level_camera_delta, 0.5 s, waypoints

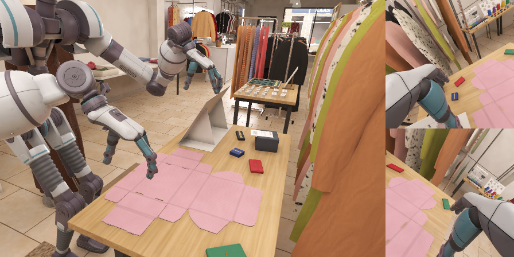R -162 350 574, 0 100 0, 95 0 -33, 119, tips 21 -14 152, 30 130 154, 6 130 155. L 47 243 1058, 0 100 0, -95 0 33, 119, tips 21 14 152, 30 -130 154, 6 -130 154. Base. Camera 581, 1 38 92, 100 -4 0

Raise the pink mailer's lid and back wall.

R500500501 L500500501t500500500i500500500m500500500 B484435532
